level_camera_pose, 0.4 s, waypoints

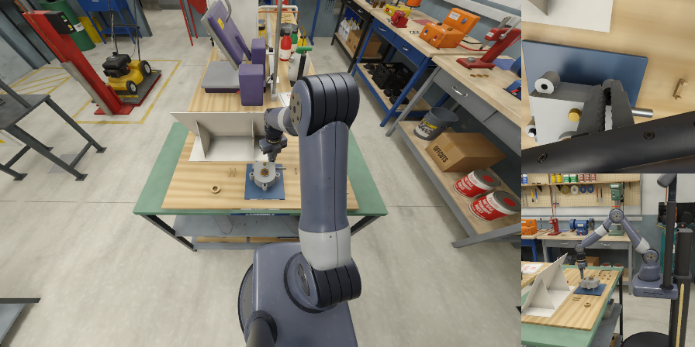R 53 616 527, 0 100 -1, 91 0 42, 10. Base. Head 0 54. Camera 714, 0 81 58, 100 0 0
R513654382500600499591500542010 B500500500 E500500

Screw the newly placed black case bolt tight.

R515654382500600499595500469000
